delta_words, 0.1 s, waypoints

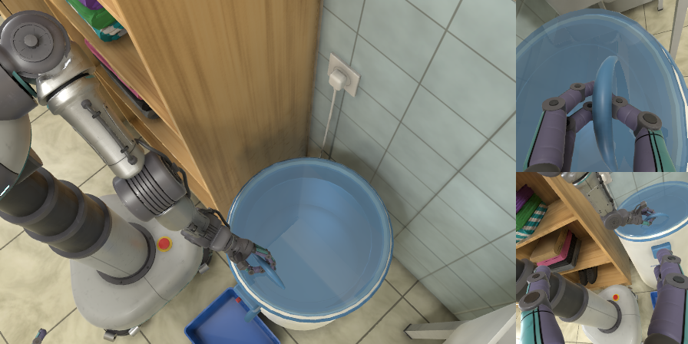R -335 748 -11, 52 35 78, 67 40 -62, 83, tips 0 -50 96, 8 49 97, -8 49 97. L -35 982 159, 73 58 -35, -66 47 -59, 0, tips 0 4 94, 8 -7 97, -8 4 92. Camera 1643, -5 93 35, 100 6 0

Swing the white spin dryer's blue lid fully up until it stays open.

R up 1 L up 24 tipaway 0 open 1t500481486i500522487m500509494
